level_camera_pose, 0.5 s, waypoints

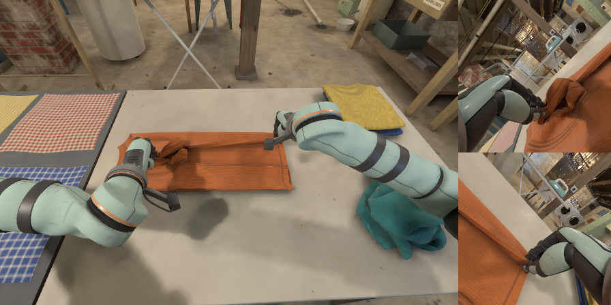R 137 410 387, -1 98 17, -5 -17 98, 0, tips 13 31 105, 18 43 106, 4 43 106. L -171 386 298, -7 84 54, 11 54 -83, 0, tips 13 -32 105, 19 -42 105, 4 -41 106. Base. Head -3 35. Camera 440, 1 78 63, 100 -1 0
R534602347499598517495483598000t500500500i500500500m500500500 L457596325493584554511554417000t500500500i500500500m500500500 B500500500 E500500

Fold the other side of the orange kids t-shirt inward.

R534603346t502514495i499491496m500494497 L457598324t501487496i497509496m500505498
